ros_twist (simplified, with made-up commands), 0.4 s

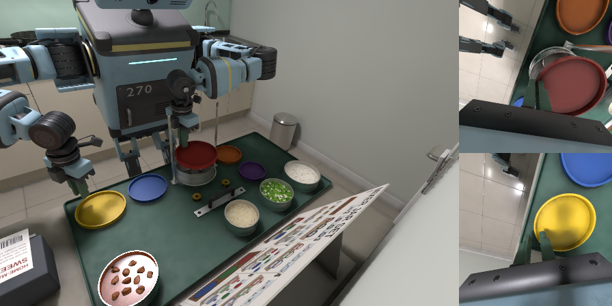R 352 -336 53, 0 1 -100, 85 52 1, 18. L 357 -7 113, 0 0 -100, 98 19 0, 4. Base. Camera 953 -313 572, -60 53 -59, 61 79 9

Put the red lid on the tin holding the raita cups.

right_twist: {linear: {x: 0.000, y: 0.000, z: 0.000}, angular: {x: 0.00, y: 0.00, z: 0.00}}
right_gripper: {position: 0.018}
left_twist: {linear: {x: -0.010, y: -0.001, z: -0.018}, angular: {x: 0.00, y: 0.00, z: 0.00}}
left_gripper: {position: 0.000}
cmd_vel: {linear: {x: 0.000, y: 0.000}, angular: {z: 0.000}}
